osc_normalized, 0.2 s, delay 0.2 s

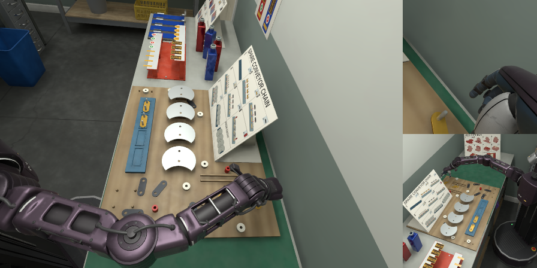R 547 -603 918, 18 -2 -98, 85 -51 16, 44, tips 13 1 105, 13 78 105, 5 37 63, -8 34 55, -18 33 50. Base. Camera 177 -561 1527, 53 32 -78, 63 -77 11

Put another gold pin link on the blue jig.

[0.007, -0.006, -0.004, -0.159, 0.069, 0.152, -0.10, 0.000, 0.000, 0.000, 0.000, 0.000, 0.000, 0.000, 0.000, 0.000, 0.000, 0.000, 0.000, 0.000, 0.000, 0.000, 0.000, 0.000, 0.000]
